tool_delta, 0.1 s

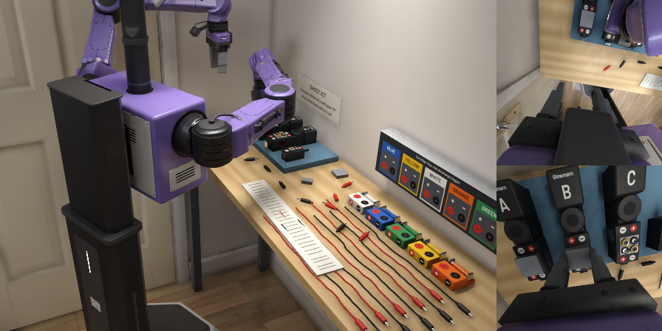R 75 738 1696, 9 100 -3, 43 -7 -90, 40. L -94 551 1712, 0 100 0, 44 0 -90, 55. Base. Camera 823, 1 48 88, 100 -1 0

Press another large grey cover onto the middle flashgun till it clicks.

R502503503500500500490 L500500500
